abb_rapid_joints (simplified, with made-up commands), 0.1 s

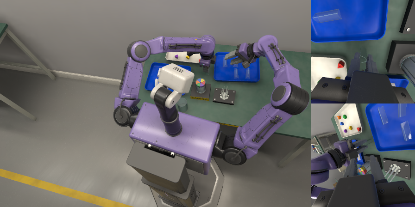R joints 150 25 20 96 35 -66 14, 522 -109 177, 0 71 -71, 1 -71 -71, 34. L joints 124 7 52 84 -27 -79 -11, 517 8 57, 1 0 -100, -100 0 -1, 19. Torso joints 592. Base. Camera -252 -227 1257, 35 31 -88, 37 -91 -17
T_ROB_R: MoveAbsJ [150.4,25.3,19.5,96.3,34.9,-66.5,13.9], v10, fine, tool0;
T_ROB_R: g_MoveTo 34.0;
T_ROB_L: MoveAbsJ [124.5,6.8,52.0,83.5,-26.9,-78.9,-11.4], v10, fine, tool0;
T_ROB_L: g_MoveTo 18.5;
Set_torso [592.3];
Set_base [0.0,0.0,0.0];

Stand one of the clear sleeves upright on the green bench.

T_ROB_R: MoveAbsJ [150.4,25.2,19.5,96.3,34.9,-66.5,14.0], v10, fine, tool0;
T_ROB_L: MoveAbsJ [124.4,6.7,51.9,83.5,-27.0,-78.8,-11.4], v10, fine, tool0;
T_ROB_L: g_MoveTo 29.5;
